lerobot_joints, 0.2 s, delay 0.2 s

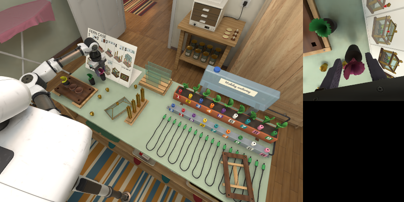R joints -63 96 85 93 -96 -95 72, 759 152 118, 0 0 -100, 97 -22 0, 49. Torso joints 607. Base. Camera 118 -395 916, 54 15 -83, 29 -96 1
{"j1.pos": -63.3, "j2.pos": 96.0, "j3.pos": 85.0, "j4.pos": 93.3, "j5.pos": -96.4, "j6.pos": -94.6, "j7.pos": 72.4, "grip.pos": 45, "t1.pos": 607.5, "forward.pos": 0.0, "left.pos": 0.0, "turn_left.pos": 0.0}

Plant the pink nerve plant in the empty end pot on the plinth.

{"j1.pos": -71.8, "j2.pos": 100.9, "j3.pos": 77.6, "j4.pos": 97.2, "j5.pos": -102.7, "j6.pos": -100.7, "j7.pos": 75.0, "grip.pos": 44, "t1.pos": 606.9, "forward.pos": -0.1, "left.pos": 0.0, "turn_left.pos": 0.0}
